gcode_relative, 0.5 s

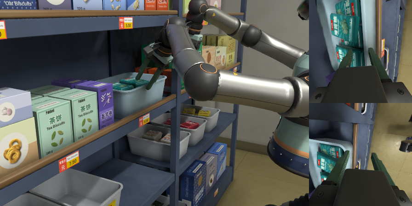R 507 27 493, 26 0 -97, -97 1 -26, 55. L 573 191 465, 57 -12 -81, -82 -1 -58, 40. Camera 11 1106 698, 47 -83 -28, -87 -49 0

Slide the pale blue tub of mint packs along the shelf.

T1 G91 G1 X-28.0 Y-19.3 Z6.0
T2 G91 G1 X45.4 Y-20.4 Z-4.1 A0.8 B-3.8 C0.6 S43.2
